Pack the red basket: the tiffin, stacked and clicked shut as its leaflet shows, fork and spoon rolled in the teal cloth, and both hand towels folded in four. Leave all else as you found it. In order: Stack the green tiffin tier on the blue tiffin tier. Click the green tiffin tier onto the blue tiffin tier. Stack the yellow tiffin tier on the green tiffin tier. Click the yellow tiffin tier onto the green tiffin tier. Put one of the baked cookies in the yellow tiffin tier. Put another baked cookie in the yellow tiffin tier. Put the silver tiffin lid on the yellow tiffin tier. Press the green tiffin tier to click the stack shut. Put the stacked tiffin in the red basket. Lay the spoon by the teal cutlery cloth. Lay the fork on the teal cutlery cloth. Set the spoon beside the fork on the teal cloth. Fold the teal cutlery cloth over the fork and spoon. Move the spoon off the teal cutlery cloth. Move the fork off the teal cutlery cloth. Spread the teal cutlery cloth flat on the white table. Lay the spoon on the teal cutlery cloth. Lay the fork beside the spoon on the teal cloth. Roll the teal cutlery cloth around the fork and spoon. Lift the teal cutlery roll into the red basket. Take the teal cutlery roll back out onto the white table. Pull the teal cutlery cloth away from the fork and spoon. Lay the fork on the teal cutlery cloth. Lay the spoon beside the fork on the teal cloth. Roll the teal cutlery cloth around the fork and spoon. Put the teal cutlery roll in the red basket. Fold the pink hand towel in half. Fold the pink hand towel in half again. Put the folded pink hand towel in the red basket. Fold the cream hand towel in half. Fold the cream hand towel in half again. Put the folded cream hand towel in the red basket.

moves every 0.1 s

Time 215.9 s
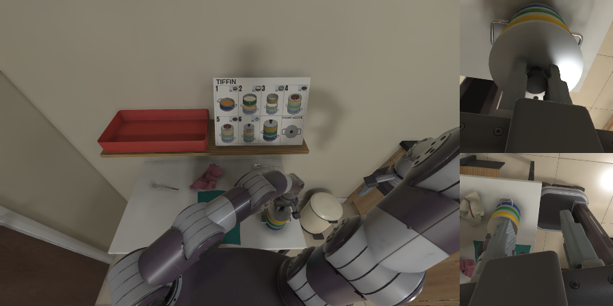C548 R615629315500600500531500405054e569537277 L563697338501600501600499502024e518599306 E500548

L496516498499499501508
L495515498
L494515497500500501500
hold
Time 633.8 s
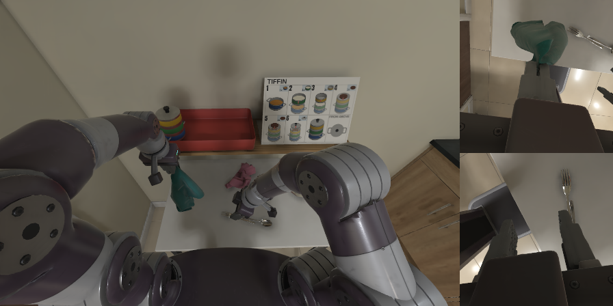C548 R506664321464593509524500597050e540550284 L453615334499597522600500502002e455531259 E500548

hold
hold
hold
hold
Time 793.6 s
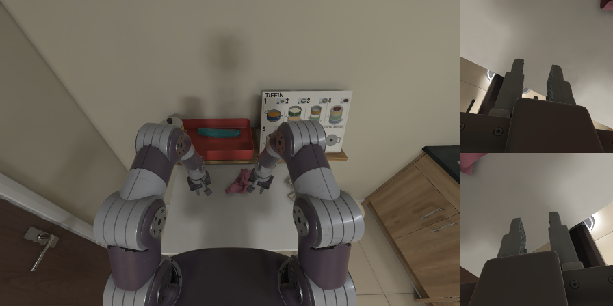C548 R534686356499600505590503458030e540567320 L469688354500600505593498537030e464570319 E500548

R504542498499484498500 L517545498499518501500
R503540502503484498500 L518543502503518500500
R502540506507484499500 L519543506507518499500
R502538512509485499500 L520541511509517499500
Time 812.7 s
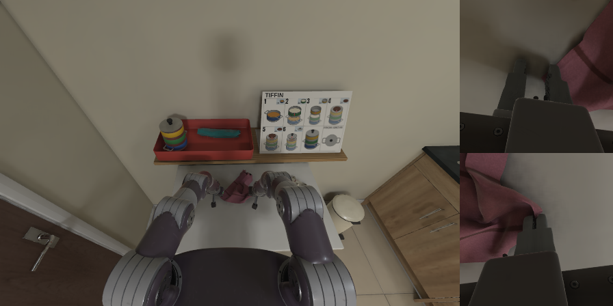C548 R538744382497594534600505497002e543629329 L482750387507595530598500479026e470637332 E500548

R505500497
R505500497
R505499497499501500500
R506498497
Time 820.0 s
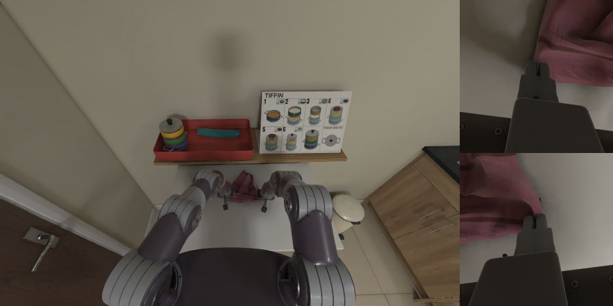C548 R550744374500596526600501497002e550626328 L498745378508597522599494489002e481630331 E500548

R497492492498496498500 L494483488499488497500
R497490488498498499500 L493482484499492498500
R496486484498499500500 L492481479
R494481478 L491479473499499500500
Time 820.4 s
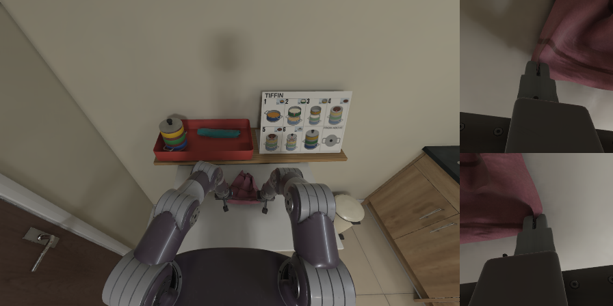C548 R549740370500597524600500501002e549620327 L495738371508597523600491500002e481619331 E500548

R493477475498500501500 L491477469498500500500
R492474473 L491475467
R491473474498500500500e495477470 L491475468498500500500
R492472478498500500500e495479466 L491474473498500500500e492476475
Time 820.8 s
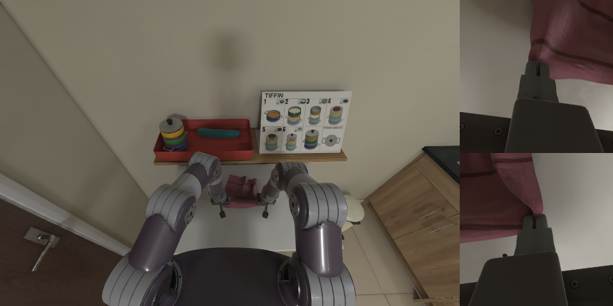C548 R547730359499598522600500502002e548609322 L491729359508597521600492501002e481606330 E500548

R492470480 L492472478498500501500
R492470483498500500500 L491470480
R493467487 L492467485498500501500
R493467488498500501500 L493467488
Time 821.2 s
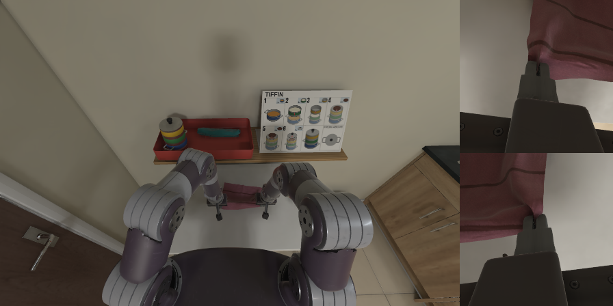C548 R544716353499598520600500502002e546596314 L488715351507598519600492501002e477593322 E500548

R493465489 L494466489
R493464489 L494464489499500500500
R493463489498500500500 L493463490498500501500e491467484
R493462490 L493462492
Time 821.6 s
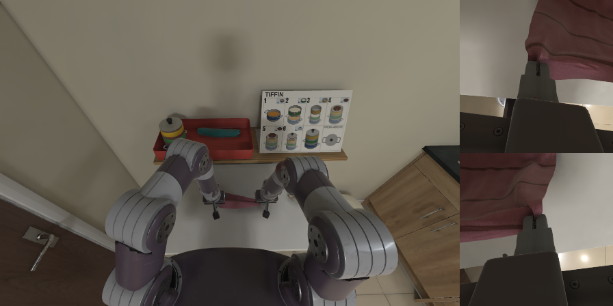C548 R541701348498598519600501501002e545582307 L485701347506598518600493501002e475579316 E500548

R494462492 L494462493
R494463494 L495464494
R494463496 L495464496
R495463496500500501500 L495463497
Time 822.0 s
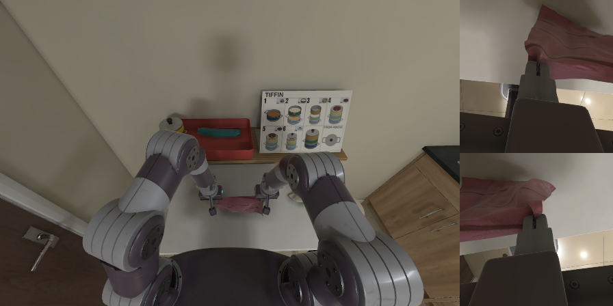C548 R539688346498598518600501501002e545570299 L484688344506598517600494501002e471565309 E500548

R495463496 L494463496500500500500
R494462496 L494463497501500500500
R494463496500500500500 L495464497
R495463497501500501500 L496463498501500500500
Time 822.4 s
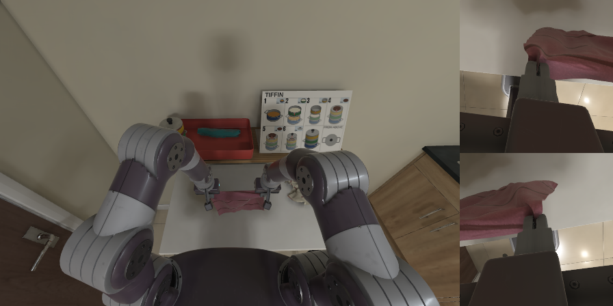C548 R537671344498598519600502501002e545560291 L481670343507598519600493501002e467554300 E500548

R496462498 L496463498
R497462498501500500500 L497463498501500500500
R498462498501500500500e501489488 L498463499e498466495
R499463499502499500500e499456505 L499463499502500500500e498468492
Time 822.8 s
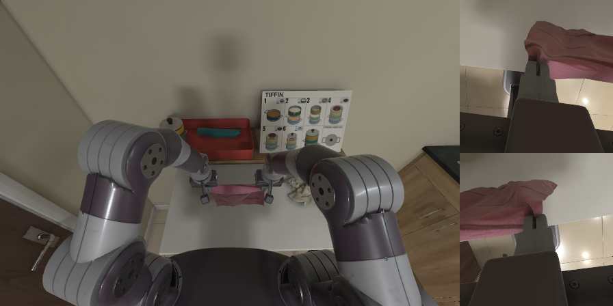C548 R536656344497598521600503501002e546552282 L480655343507598520600493501002e464544292 E500548

R500463500502500501500e499454505 L499462499502500500500e495475482
R500463500502500501500 L500462501502500499500e492482474
R500464499503500500500 L500465500502500499500
R500470498 L500469498502500499500
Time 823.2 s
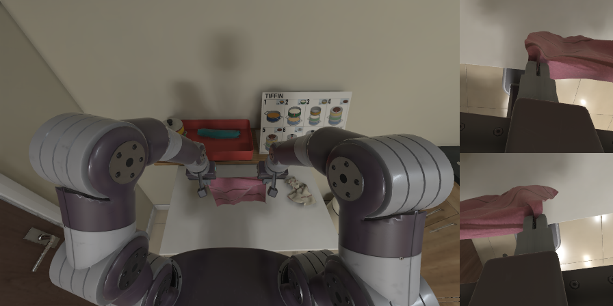C548 R536644343496597523600504502002e547540277 L480643342508597523600492500002e462537281 E500548

R500478498502500500500 L500478498502500500500
R500488500 L500489501
hold
L500500501
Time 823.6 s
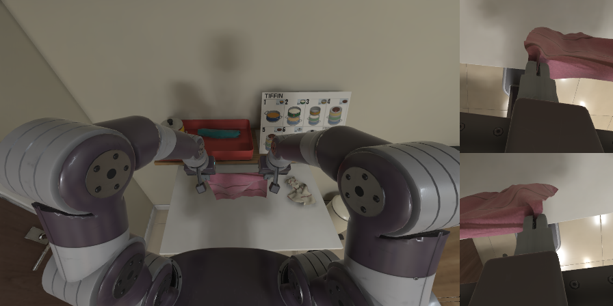C548 R536636344496597526600504502002e547539275 L480636342508597525600492500002e461535278 E500548

hold
hold
hold
hold
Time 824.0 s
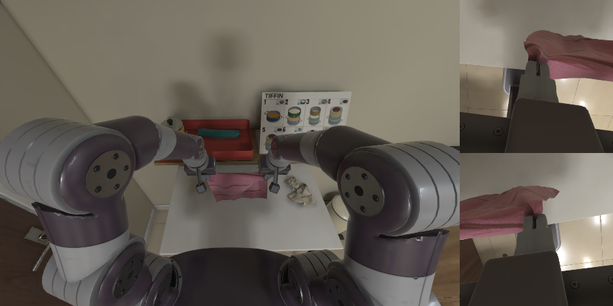C548 R536636343496597526600504502002e547539274 L480636342508597525600492500002e461535278 E500548

hold
hold
hold
hold
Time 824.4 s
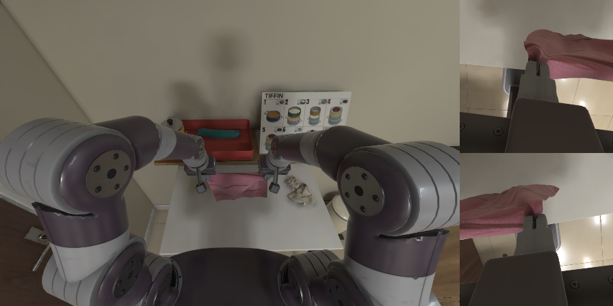C548 R536636343496597526600504502002e547539274 L480636342508597525600492500002e461535278 E500548

hold
R500499498
hold
hold
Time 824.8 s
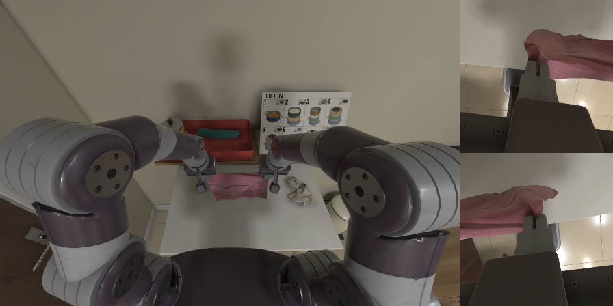C548 R536636343496597526600504502002e547539274 L480636342508597525600492500002e461535278 E500548

hold
hold
hold
hold
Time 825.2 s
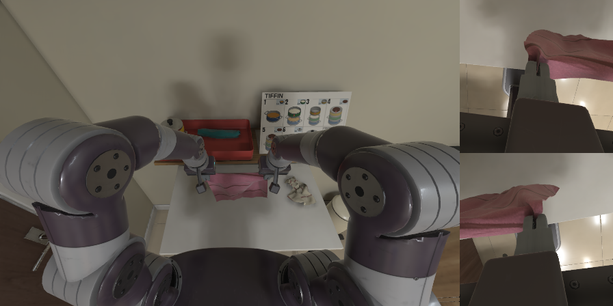C548 R536636343496597526600504502002e547539274 L480636342508597525600492500002e461535278 E500548

hold
hold
hold
hold
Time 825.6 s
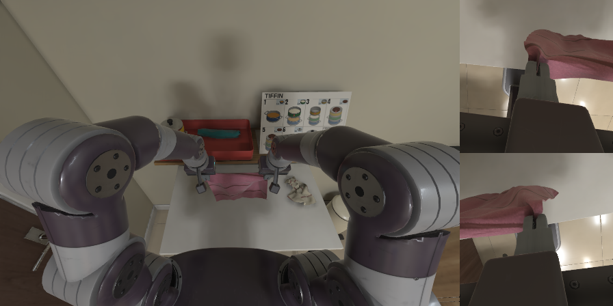C548 R536636343496597526600504502002e547539274 L480636342508597525600492500002e461535278 E500548

R500504497499500500500 L500504497499499500500
R500510493498500500500 L500510493498499500500
R500518489497500500500e498500511 L500517489497500501500e501501503
R499522487496500499500e497499516 L500521487496500501500e505506510
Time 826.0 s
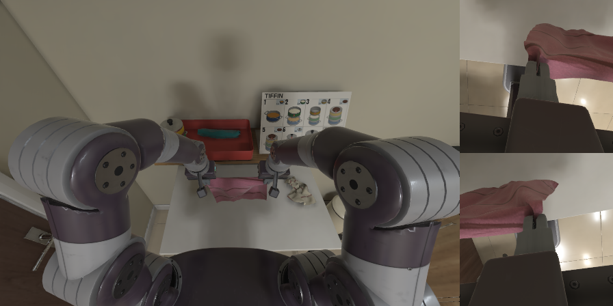C548 R536642340496597522600504502002e547539276 L480641339507597522600493501002e461536280 E500548

R499524486495500499500e497502517 L501523487495500501500e506506514
R500524486495499500500e497505516 L501524487495500501500e507507515
R500525486495499500500 L501525486495500501500e507508515
R500525486495500499500 L500524486496500501500e507509516
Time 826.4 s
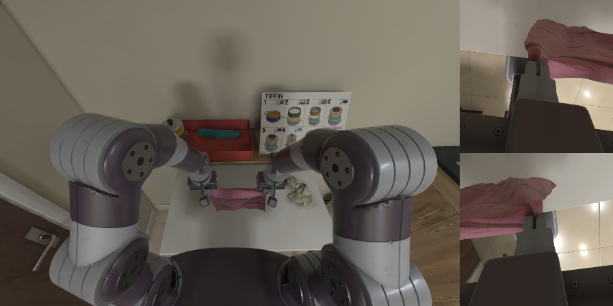C548 R536653335497599515600503502002e545541283 L480652334506599514600494501002e464539286 E500548

R500524487495500499500 L500524487496500501500e508509516
R500524487496500500500 L500524487496500501500e508510518
R500524487497500500500 L500525487496500501500
R500524487497500500500 L500524486497500501500
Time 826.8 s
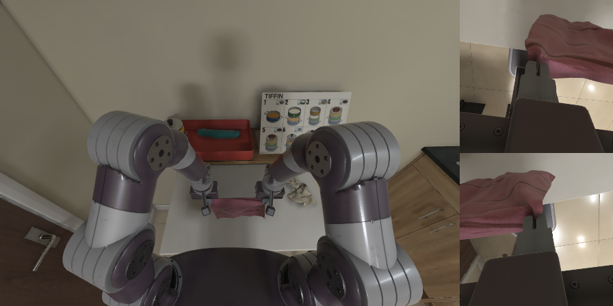C548 R536663330498600509600502502002e544545290 L480663329504600509600496502002e467544293 E500548

R499524486498500500500 L500524486498500501500
R499525485498500500500 L500524485498500501500
R500525486498500499500 L500524486498500501500
R500525488498500499500 L500525487
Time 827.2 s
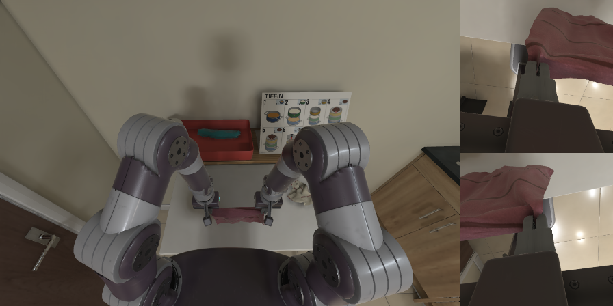C548 R536674325499600506600501502002e542551298 L481673324502600505600498502002e471550300 E500548

R499525490498500500500 L500525490498500500500
R499525493498500500500 L500525493498500500500
R500526496 L499526496
R500526499 L500526499
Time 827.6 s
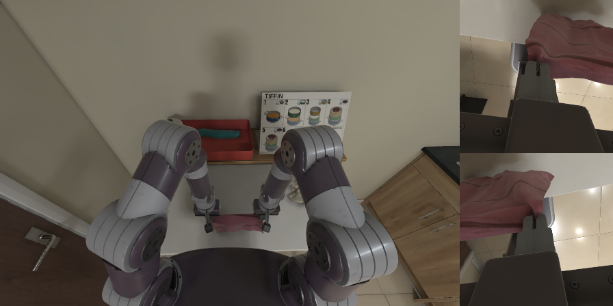C548 R536686322499600503600501502002e540559306 L481685322502600503600498502002e474558307 E500548

R500524503 L500524503500499500500
R500520508 L500520507
R500516516501500500500 L499516515501500499500
R500513523 L499514523
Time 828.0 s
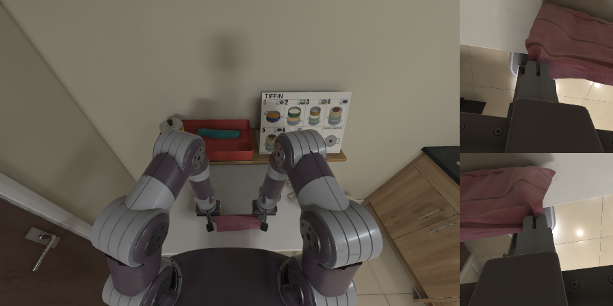C548 R536694326499600504600501502002e539568313 L481693326502600503600498502002e475567311 E500548

R500513525502500500500e501508507 L499514525502500499500e499515518
R500514524503500500500 L499514524e501515520
R500515522 L500515522503500500500
R500516521502500501500 L500516521503500499500
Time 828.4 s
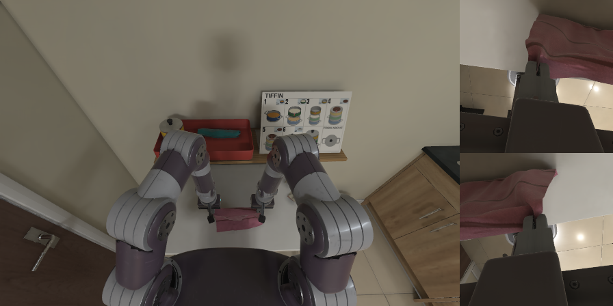C548 R536699337499600506600501502002e539574317 L480698336502600505600498502002e474574318 E500548

R500516520503500501500 L500517519503500499500
R500517520 L499517520
R499517520503500500500 L499517520503499500500
R499517521503500500500 L500517520503499500500
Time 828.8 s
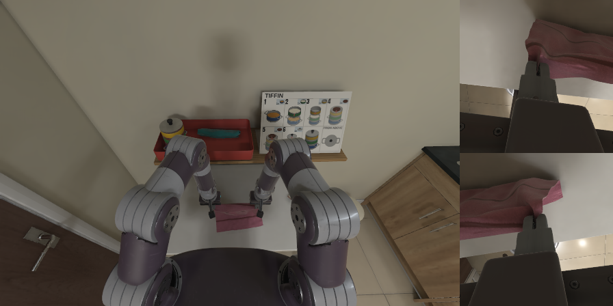C548 R536707346498600508600501502002e540583323 L480706345503600508600497502002e473582323 E500548

R500517520503500500500 L500517520503500500500
R500517520503500500500 L500517520503500499500
R500516520503500500500 L500517520503500499500
R500516520503500500500 L499517519503500499500
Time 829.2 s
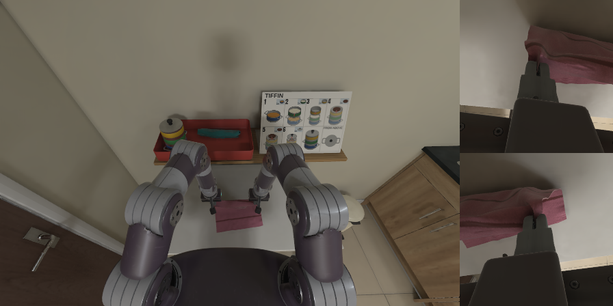C548 R535715355498599512600502502002e540591326 L480715355504599512600496502002e473591327 E500548

R500517520504500501500 L499517519503500499500
R500517519504500501500 L500517519503500500500
R500514515 L500514516503500500500
R500509511502500500500 L500509511
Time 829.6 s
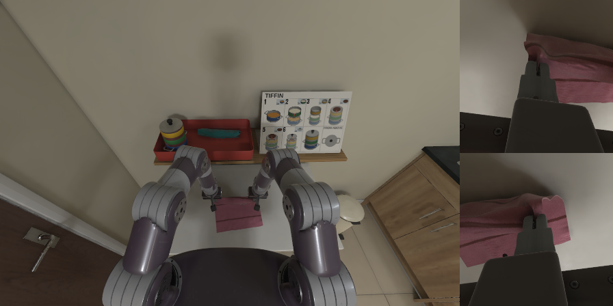C548 R535722363497599516600502502002e540600329 L480722362504599516600495501002e472599330 E500548

R500504505 L500504505
hold
hold
hold
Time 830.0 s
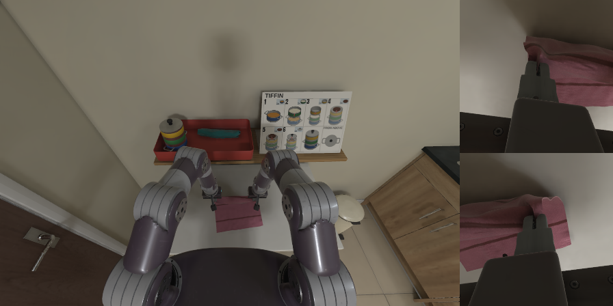C548 R535723364498599517600502502002e540601330 L480722363504599516600495501002e472601331 E500548

hold
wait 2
R501499497 L501499496501499500500
R502499494500499500500 L502499492
R503498491500498500500 L504499487500498499500
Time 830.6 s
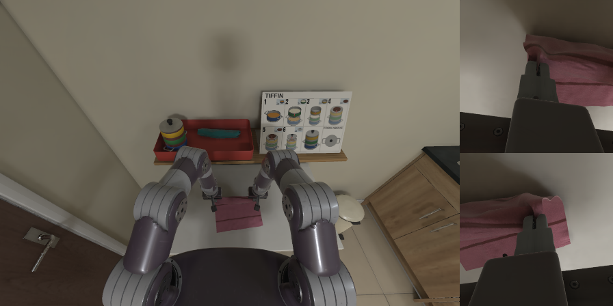C548 R536723363498599517600502502002e541601329 L481722362504598517600495502002e473600330 E500548

R504498489501498499500 L505499484500498499500
R505499488500498499500 L505499483500498499500
R506500487500498499500 L505499483500498499500
R505501488500498499500 L505501483500498499500
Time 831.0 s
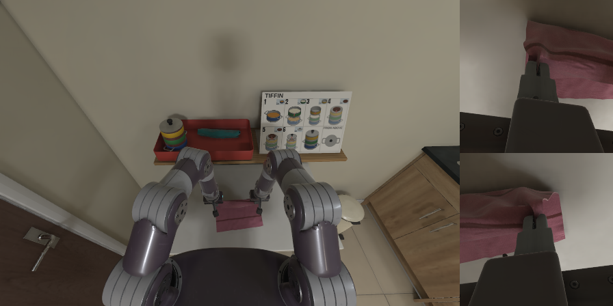C548 R538723359498599517600501505002e542600329 L483722356505598517600494505002e475599328 E500548

R505503488500498499500 L505503483499498499500
R505505488500498499500 L505505484499498499500
R505507488500498499500 L506507484500498499500
R505508488500498500500 L505508484500498499500
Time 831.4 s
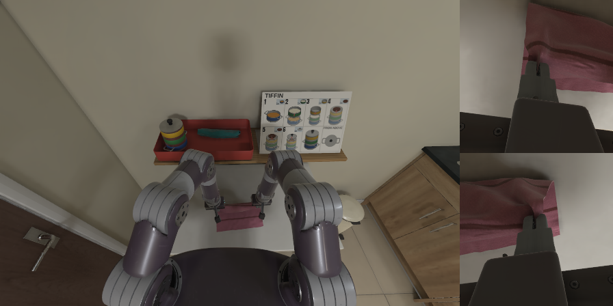C548 R540725354499599517600500508002e543601329 L485725349505598517599493508002e478600327 E500548

R504508489500498500500 L504508484499498499500
R504508490499498499500 L504509485499498499500
R504509490499498499500 L504509486499498500500
R504510490499498499500 L504510486498498500500
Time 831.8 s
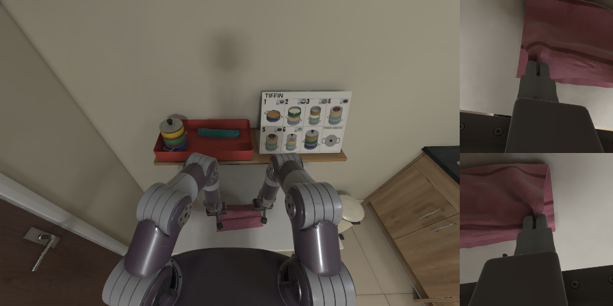C548 R542729350499599516599499511002e544604329 L487729343506599516599493511002e480604326 E500548

R504511490499498500500 L504511486498498500500
R504512491499498500500 L504512487
R503512491498499499500 L504512488499498500500
R503512491498499499500 L503512489498498500500
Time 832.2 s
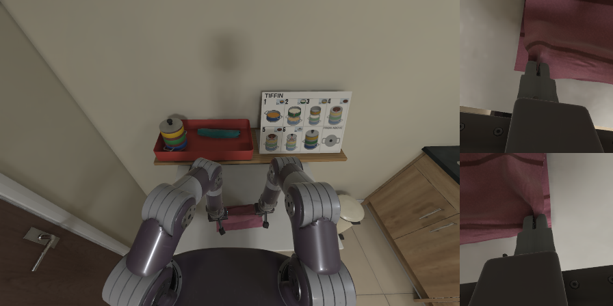C548 R544735347499599514599499513002e545609329 L489734338505599513599493513002e483608324 E500548

R503512491 L503512489
R503513492499498500500 L503513489498499500500
R503513492498498500500 L503513489498499500500
R502511494 L502510492
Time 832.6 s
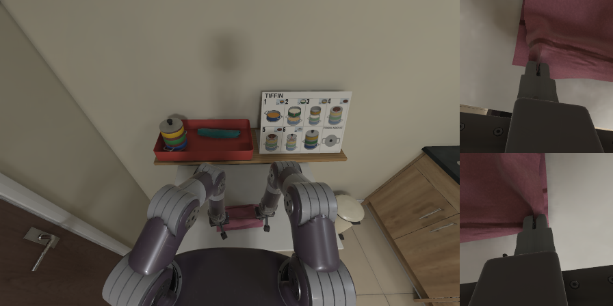C548 R545740343499599511599499516002e546614329 L490740334505599510599494515002e485614323 E500548

R501507496499499499500 L501507495499499500500
R500503497 L500504496e479512455
hold
hold
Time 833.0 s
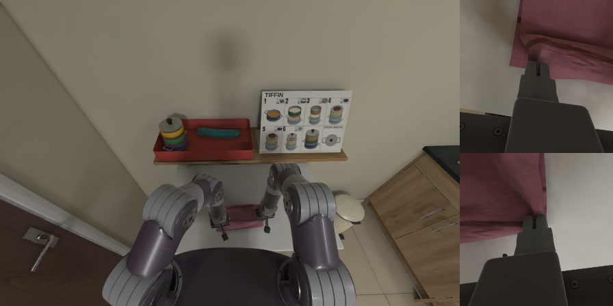C548 R545742342500599510599499517002e546615328 L491742333505599509599494516002e482617314 E500548

hold
R500500499
hold
hold
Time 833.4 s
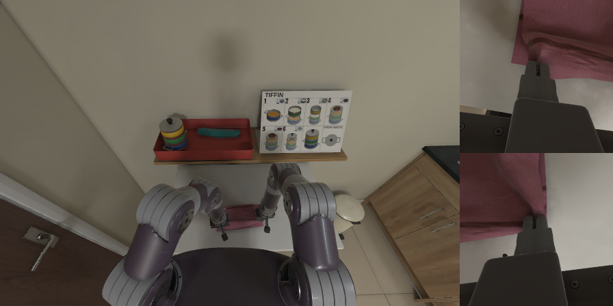C548 R545742343500599510599498517002e546615329 L491741333505599509599494516002e481617312 E500548

R500499500
R500499500 L500500499
hold
hold
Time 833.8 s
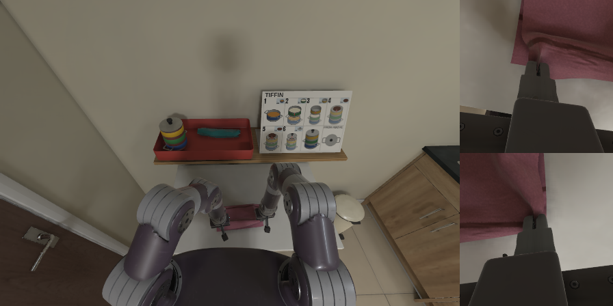C548 R546742343500599510599498516002e546616329 L491741333505599509599494516002e481617312 E500548

hold
R499499500498500500500
R498498500495500500500
R498497501491501500500e499498512
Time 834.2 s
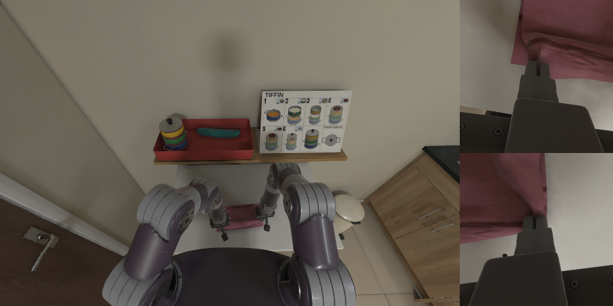C548 R545741343500600505599499516002e546615329 L491741333505599509599494516002e481617312 E500548

R498496501488501500500e498498519
R498497500486500499500
R497497499486500499500
R497497499486500499500
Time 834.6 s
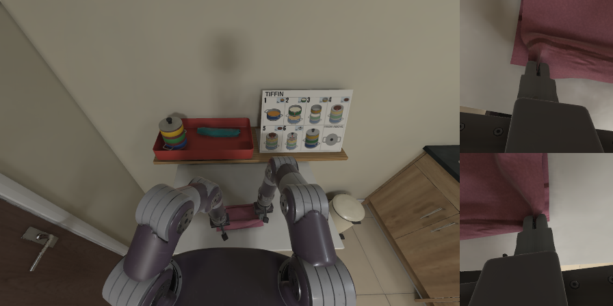C548 R544740343501599488599501515002e545615334 L491740333505599509599494516002e481616312 E500548

R497497499487500499500
R497498499487500499500
R497499499487500499500
R497499499487500499500
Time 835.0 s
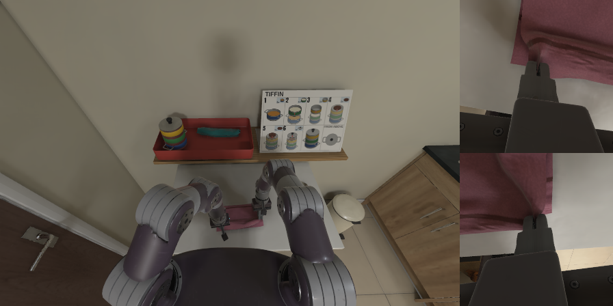C548 R543739343502595469599503515002e544620336 L491740333505599509599494516002e481616312 E500548

R497498498487500499500
R497498498489500499500
R498498498492500499500
hold
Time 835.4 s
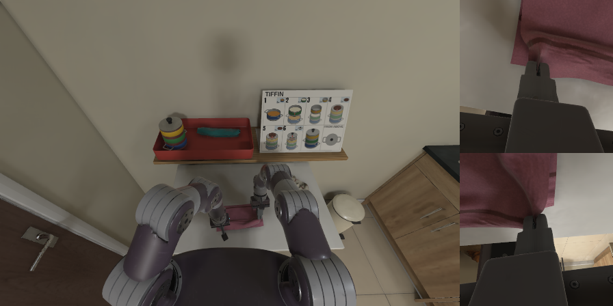C548 R542738343504589454599503514002e543627336 L491740333505599509599494516002e481616312 E500548

hold
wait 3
R501500501501500500500
R502502502502500501500
R504503503503500501500
